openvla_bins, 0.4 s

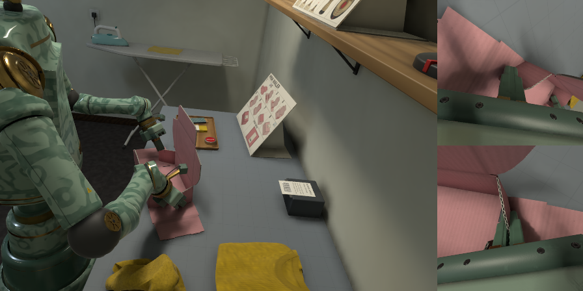R -123 188 1006, 35 49 80, 71 42 -57, 2. L -224 34 1230, 41 89 20, 65 -13 -75, 0. Base. Camera 695, 11 -86 -49

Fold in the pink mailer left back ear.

128 128 128 128 128 128 0 124 140 113 171 160 150 0 128 128 128
